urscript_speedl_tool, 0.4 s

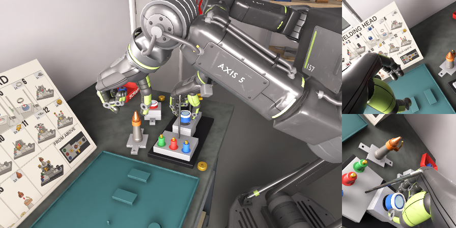R 46 416 660, 7 98 16, -93 1 36, 18, tips 16 23 124, 15 68 125, 7 45 63, -10 43 56, -22 42 51. L -80 262 444, 6 98 17, 93 0 -36, 44, tips 15 -17 124, 24 -76 125, 6 -76 126, -10 -41 66, -21 -39 59. Base. Camera 507, 1 53 85, 100 -1 0

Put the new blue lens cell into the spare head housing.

speedl(in_tool([0.003, 0.001, 0.019, 0.00, 0.00, 0.00]), a=5) # right
rq_move(247) # right
set_thumb([0.000, 0.000, 0.000]) # right
set_index([0.000, 0.000, 0.000]) # right
set_middle([0.000, 0.000, 0.000]) # right
set_ring([0.000, 0.000, 0.000]) # right
set_little([0.000, 0.000, 0.000]) # right
speedl(in_tool([0.000, 0.000, 0.000, 0.00, 0.00, 0.00]), a=5) # left
rq_move(138) # left
set_thumb([0.000, 0.000, 0.000]) # left
set_index([0.000, 0.000, 0.000]) # left
set_middle([0.000, 0.000, 0.000]) # left
set_ring([0.000, 0.000, 0.000]) # left
set_little([0.000, 0.000, 0.000]) # left
set_base([0.000, 0.000, 0.000])
